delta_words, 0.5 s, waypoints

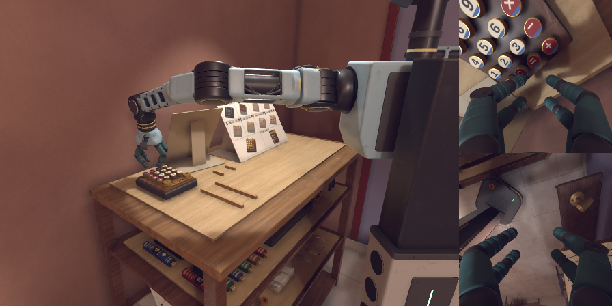R 704 201 1029, 9 99 -12, 81 0 58, 49, tips 19 -32 131, 19 32 131, -19 32 131, -19 -32 131. L -274 343 902, -1 97 24, -100 1 -6, 27, tips 18 22 131, 19 -21 130, -19 -22 131, -19 22 131. Base. Camera 418, 0 33 95, 100 0 0

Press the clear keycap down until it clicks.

R left 1 up 1 near 1 tipaway 0 close 1i500500500m500500500r500499500 L left 2 up 18 near 2 tipaway 0 open 2t500500500i500498501m500500500r500500500 B500500500
